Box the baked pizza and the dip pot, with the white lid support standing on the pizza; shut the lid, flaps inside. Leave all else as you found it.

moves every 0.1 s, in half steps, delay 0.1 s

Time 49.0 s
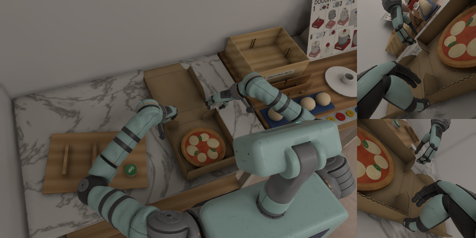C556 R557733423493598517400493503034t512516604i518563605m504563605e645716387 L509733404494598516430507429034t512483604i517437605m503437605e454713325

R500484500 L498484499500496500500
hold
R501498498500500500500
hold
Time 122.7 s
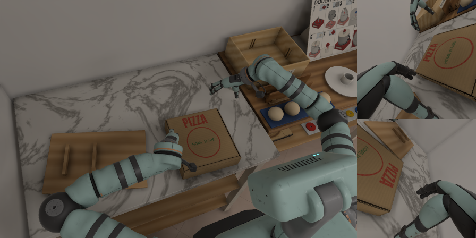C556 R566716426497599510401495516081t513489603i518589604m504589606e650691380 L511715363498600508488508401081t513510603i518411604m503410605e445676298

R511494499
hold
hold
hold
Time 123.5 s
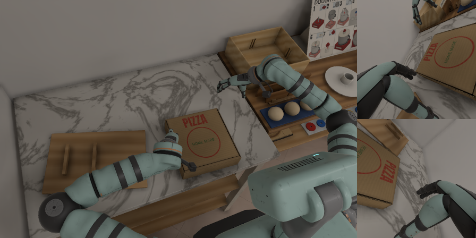C556 R569715426497600508402495520081t513489603i518589604m504589606e652690379 L511715363497600508488508401081t513510603i518411604m503410605e445676298

hold
hold
hold
hold
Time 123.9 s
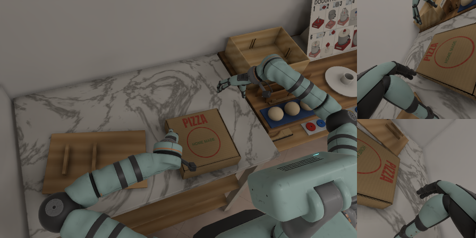C556 R569715426497600508402495520081t513489603i518589604m504589606e652690379 L511715363497600508488508401081t513510603i518411604m503410605e445676298

hold
hold
hold
hold
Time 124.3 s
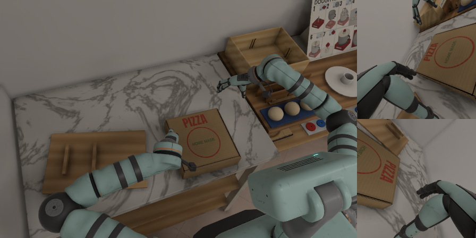C556 R569715426497600508402495520081t513489603i518589604m504589606e652690379 L511715363497600508488508401081t513510603i518411604m503410605e445676298

done
